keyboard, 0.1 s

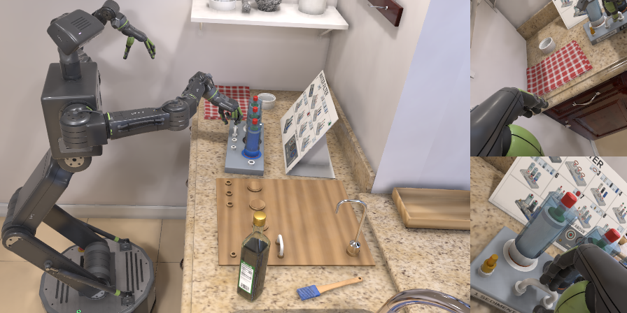R 47 937 1609, 18 98 0, 98 -17 -11, 26, tips 15 26 124, 23 68 126, 6 66 124, -10 40 66, -21 39 59. L -368 771 1842, 0 100 -1, -97 0 -23, 96, tips 15 12 123, 21 -106 124, 4 -106 125, -13 -107 122, -28 -104 102. Base. Camera 1022, 4 57 82, 100 -7 0

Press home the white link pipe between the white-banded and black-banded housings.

R> r7 s2 z8 middle 0 1 1 L> d1
